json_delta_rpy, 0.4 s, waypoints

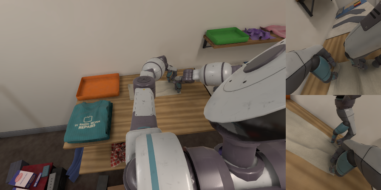R 852 -100 801, -1 -1 -100, 100 3 -1, 13, tips 21 41 153, 30 74 155, 6 75 154. L 979 -69 814, 0 1 -100, -54 84 1, 22, tips 22 -37 153, 30 -79 154, 6 -79 154. Base. Camera -30 212 1660, 71 -1 -71, -8 -99 -6

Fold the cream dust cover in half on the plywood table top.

{"right": {"position": {"x": -0.5, "y": 0.1, "z": -2.3}, "grip": 0.12, "thumb": {"thumb_x": -0.3, "thumb_y": 0.4, "thumb_z": -0.3}, "index": {"index_x": 0.0, "index_y": 2.0, "index_z": 0.0}, "middle": {"middle_x": -0.7, "middle_y": -1.1, "middle_z": -0.1}}, "left": {"position": {"x": 0.8, "y": -0.6, "z": -5.0}, "grip": 0.18, "thumb": {"thumb_x": -1.0, "thumb_y": 0.2, "thumb_z": 0.0}, "index": {"index_x": 0.0, "index_y": -0.9, "index_z": 0.4}, "middle": {"middle_x": 0.0, "middle_y": 0.7, "middle_z": 0.2}}, "base": {"forward": 0.0, "left": -0.1, "turn_left": 0.0}}
